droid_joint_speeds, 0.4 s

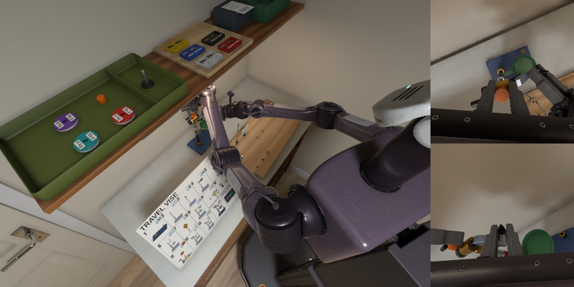R joints 67 5 -81 52 -10 -5 -63, 734 163 217, 64 68 -35, 29 -64 -71, 12. L joints 62 1 -13 50 51 -105 136, 712 232 266, 20 0 -98, -3 -100 0, 22. Torso joints 836. Base. Camera 15 390 988, 54 -20 -81, -41 -91 -5

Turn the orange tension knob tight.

[0.00, 0.00, 0.00, 0.00, 0.00, 0.00, 0.00, 1.00, -0.05, -0.07, 0.53, 0.08, -0.85, -0.09, -1.22, 1.00, 0.000, 0.000, 0.000, 0.000]
